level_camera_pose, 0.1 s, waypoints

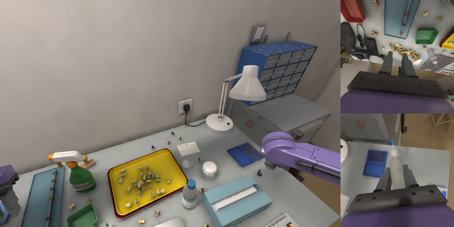R 407 522 389, 45 80 40, 66 0 -75, 34. L -433 465 179, 15 94 -31, 90 0 43, 27. Base. Camera 669, 0 60 80, 100 0 0
R602630347545580540566500425034 L392616295515594469590500543027 B500500500

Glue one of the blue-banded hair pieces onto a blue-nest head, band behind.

R601630347545580540566500425033 L393639297515594469590500543027
